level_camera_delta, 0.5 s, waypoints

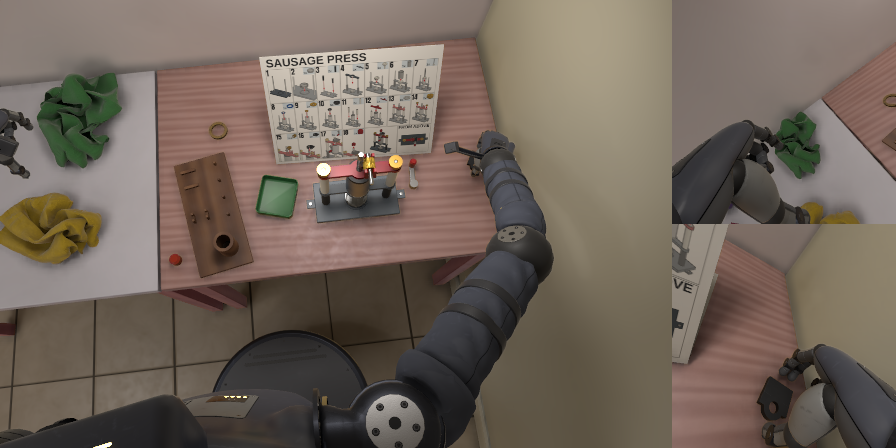R 352 1085 468, 0 100 -1, 37 1 93, 62, tips 15 9 124, 23 86 125, 6 86 125, -10 40 66, -21 40 59. L -579 798 367, 0 100 0, 11 0 -99, 56, tips 15 2 124, 15 -95 125, 6 -43 74, -10 -40 66, -21 -39 60. Base. Camera 1869, 0 96 27, 100 0 0

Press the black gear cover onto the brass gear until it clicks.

R501512500500500500483t500508500i500490500m500491500r500500500l500500500 L500500500500500500499t500500500i500500500m500500499r500500500l500500500 B500500500
